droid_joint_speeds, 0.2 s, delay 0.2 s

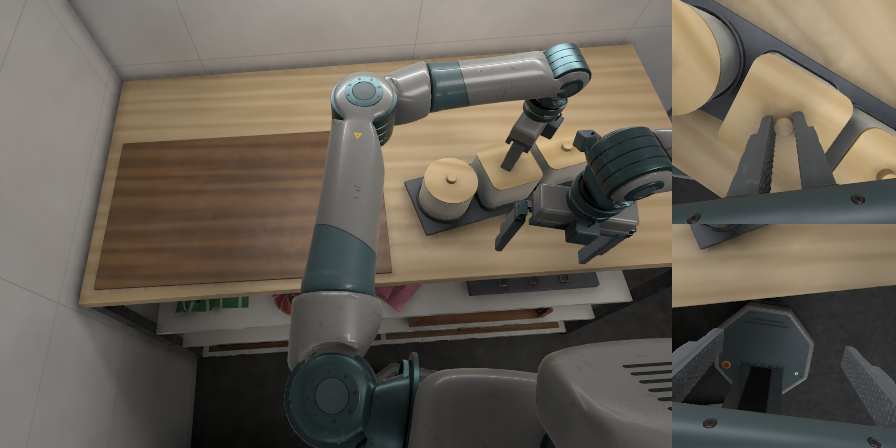R joints 99 23 -76 133 -71 97 -69, 382 -61 225, 0 0 -100, 0 -100 0, 128. L joints 92 9 -90 81 92 -90 137, 637 -40 116, 0 0 -100, 90 -43 0, 21. Torso joints 694. Base. Camera 44 210 922, 42 11 -90, 18 -98 -4

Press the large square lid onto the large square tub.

[0.00, 0.00, 0.00, 0.00, 0.00, 0.00, -0.01, 0.00, -0.01, 0.00, 0.00, -0.01, 0.00, 0.00, -0.01, 0.72, 0.000, 0.000, 0.000, 0.00]
